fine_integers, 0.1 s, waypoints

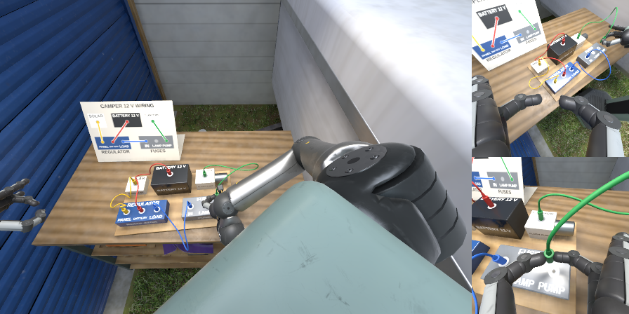R 416 -223 120, 77 -32 -56, -39 -92 0, 9, tips 0 -15 128, 23 99 133, 0 11 131, -23 104 128. L 626 210 300, 15 -71 -69, -98 -19 -2, 24, tips 0 22 129, 23 -99 133, 0 -20 131, -23 -103 129. Base. Head -41 52. Camera 111 -49 802, 46 -41 -79, -66 -75 0
41643,-22314,11966,25662,-5191,13731,860,0,-1516,12840,2303,9854,13277,0,1115,13075,-2303,10357,12829,62559,21004,30009,19324,-16025,8415,2369,0,2160,12877,2303,-9866,13266,0,-1979,13073,-2303,-10261,12922,0,0,0,-7239,9078

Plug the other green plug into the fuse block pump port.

41597,-22411,12018,25549,-5263,13727,0,0,-121,11962,2303,10212,12932,0,-1137,11489,-2303,10311,12839,62562,20959,30032,19325,-16027,8413,2376,0,2238,12955,2303,-10277,12866,0,-1953,13060,-2303,-10260,12938,3,-17,4,-7188,9079
